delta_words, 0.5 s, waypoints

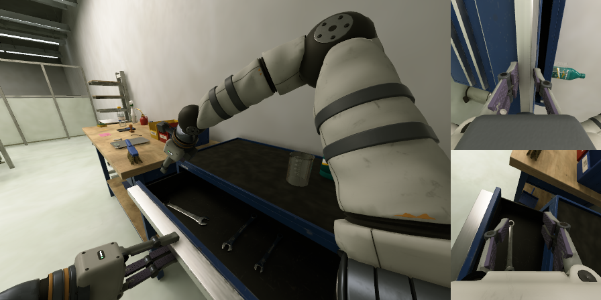R -182 217 472, -47 71 53, 49 -29 82, 63. L -125 313 236, 64 34 69, 23 -94 25, 28. Camera 414, 0 34 94, 100 0 0

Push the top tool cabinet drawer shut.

R left 19 up 45 away 24 tipaway 5 tipleft 5 open 7 L right 56 down 2 away 60 tipnear 1 close 27
